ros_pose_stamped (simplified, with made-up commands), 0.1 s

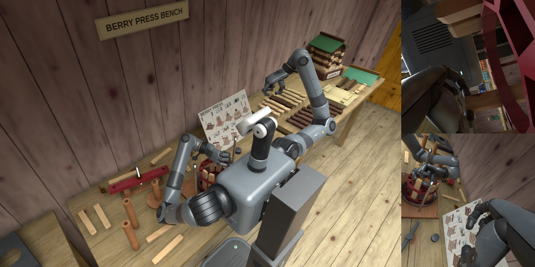R 305 -442 403, 1 0 -100, 62 78 0, 16, tips 17 24 107, 26 69 109, 6 44 75, -13 41 67. L 254 -109 198, -50 -81 -30, 86 -44 -25, 10, tips 17 -27 108, 25 -63 109, 6 -45 64, -14 -43 57. Base. Camera -247 521 1057, 57 -49 -66, -66 -75 -1
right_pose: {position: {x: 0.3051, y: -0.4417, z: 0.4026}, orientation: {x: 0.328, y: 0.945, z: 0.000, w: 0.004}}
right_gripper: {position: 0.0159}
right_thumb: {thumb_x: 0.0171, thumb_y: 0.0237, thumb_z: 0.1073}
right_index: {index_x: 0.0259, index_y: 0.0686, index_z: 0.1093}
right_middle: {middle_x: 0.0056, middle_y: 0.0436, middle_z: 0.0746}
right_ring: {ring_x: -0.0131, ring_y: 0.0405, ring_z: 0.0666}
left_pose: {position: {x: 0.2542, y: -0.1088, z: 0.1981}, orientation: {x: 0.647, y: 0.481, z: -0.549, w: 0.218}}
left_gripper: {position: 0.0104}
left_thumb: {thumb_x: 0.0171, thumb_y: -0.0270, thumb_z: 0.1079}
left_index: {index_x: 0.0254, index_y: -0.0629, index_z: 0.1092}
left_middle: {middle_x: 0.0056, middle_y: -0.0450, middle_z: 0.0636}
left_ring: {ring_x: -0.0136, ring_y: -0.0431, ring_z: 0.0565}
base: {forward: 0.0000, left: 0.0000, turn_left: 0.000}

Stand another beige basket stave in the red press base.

right_pose: {position: {x: 0.3052, y: -0.4417, z: 0.4026}, orientation: {x: 0.328, y: 0.945, z: 0.000, w: 0.004}}
right_gripper: {position: 0.0160}
right_thumb: {thumb_x: 0.0170, thumb_y: 0.0236, thumb_z: 0.1073}
right_index: {index_x: 0.0260, index_y: 0.0685, index_z: 0.1093}
right_middle: {middle_x: 0.0056, middle_y: 0.0437, middle_z: 0.0747}
right_ring: {ring_x: -0.0132, ring_y: 0.0406, ring_z: 0.0661}
left_pose: {position: {x: 0.2543, y: -0.1086, z: 0.1985}, orientation: {x: 0.648, y: 0.481, z: -0.549, w: 0.218}}
left_gripper: {position: 0.0000}
left_thumb: {thumb_x: 0.0176, thumb_y: -0.0285, thumb_z: 0.1075}
left_index: {index_x: 0.0254, index_y: -0.0614, index_z: 0.1082}
left_middle: {middle_x: 0.0056, middle_y: -0.0445, middle_z: 0.0636}
left_ring: {ring_x: -0.0135, ring_y: -0.0432, ring_z: 0.0565}
base: {forward: 0.0001, left: 0.0000, turn_left: 0.000}
